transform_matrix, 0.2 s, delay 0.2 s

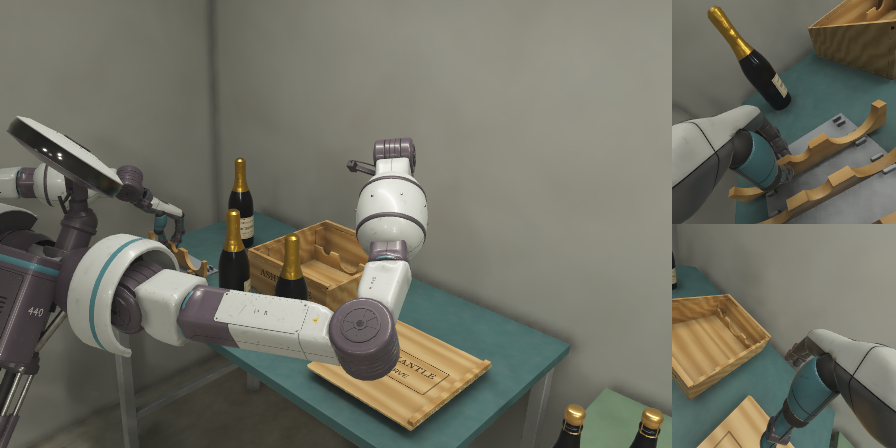R 615 -578 317, 0 0 -100, 100 0 0, 119, tips 21 -14 152, 30 130 154, 6 130 155. L 720 197 69, 0 1 -100, -94 33 0, 7, tips 22 -45 153, 30 -72 155, 5 -73 154. Base. Camera -786 -1010 930, 85 36 -38, 40 -91 4
right matrix: 0.001 1.000 0.000 0.615 1.000 -0.001 0.000 -0.578 0.000 0.000 -1.000 0.317; gripper: 0.119; thumb: 0.021 -0.014 0.152; index: 0.030 0.130 0.154; middle: 0.006 0.130 0.155
left matrix: -0.333 -0.943 0.000 0.720 -0.943 0.333 0.005 0.197 -0.005 0.002 -1.000 0.069; gripper: 0.007; thumb: 0.022 -0.045 0.153; index: 0.030 -0.072 0.155; middle: 0.005 -0.073 0.154
base: 0.000 0.000 0.000

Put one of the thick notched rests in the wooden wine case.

left matrix: -0.333 -0.943 0.000 0.720 -0.943 0.333 0.005 0.197 -0.005 0.001 -1.000 0.133; gripper: 0.000; thumb: 0.024 -0.067 0.144; index: 0.029 -0.056 0.149; middle: 0.006 -0.065 0.151
